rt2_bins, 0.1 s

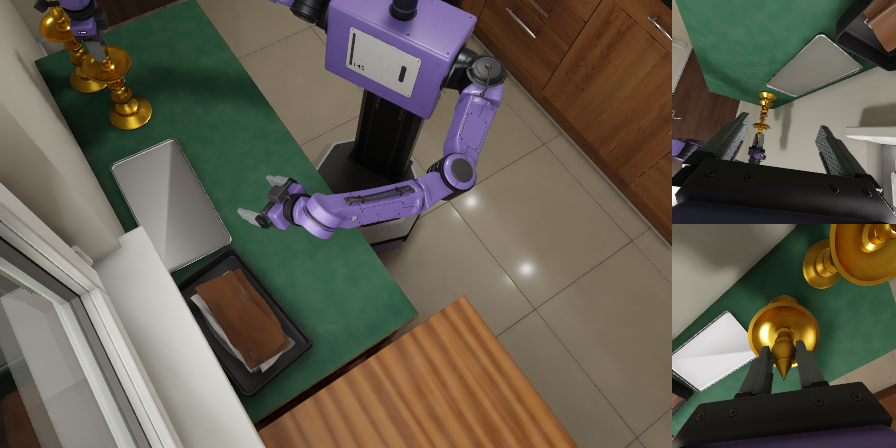R 471 -625 268, 0 0 -100, -80 -60 0, 34. L 610 -63 259, -8 -81 -58, 100 -9 -1, 93. Base. Camera 1030 296 1335, -38 -15 -91, -49 87 7

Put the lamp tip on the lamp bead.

0 128 128 128 128 128 91 192 128 128 128 128 128 128 2 128 128 128
